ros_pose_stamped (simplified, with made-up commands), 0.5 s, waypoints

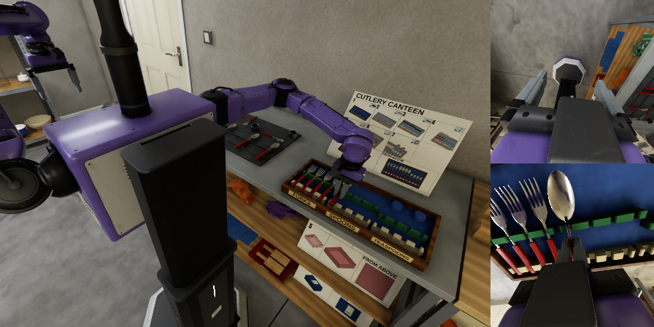R -320 -473 909, 0 1 -100, -100 -1 0, 11. L 523 39 1182, 0 0 -100, 0 -100 0, 94. Base. Camera -465 210 1486, 52 -60 -60, -74 -67 3
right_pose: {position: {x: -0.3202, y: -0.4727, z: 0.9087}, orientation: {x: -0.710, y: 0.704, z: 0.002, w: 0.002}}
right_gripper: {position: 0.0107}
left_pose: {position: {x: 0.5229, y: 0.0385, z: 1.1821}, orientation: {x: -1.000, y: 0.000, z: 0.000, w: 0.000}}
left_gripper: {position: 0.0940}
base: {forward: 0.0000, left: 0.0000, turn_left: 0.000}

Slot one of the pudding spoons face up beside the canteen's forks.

right_pose: {position: {x: -0.3203, y: -0.4731, z: 0.8939}, orientation: {x: -0.710, y: 0.704, z: 0.002, w: 0.002}}
right_gripper: {position: 0.0000}
left_pose: {position: {x: 0.5228, y: 0.0386, z: 1.1821}, orientation: {x: -1.000, y: 0.000, z: 0.000, w: 0.000}}
base: {forward: -0.0002, left: 0.0000, turn_left: 0.000}
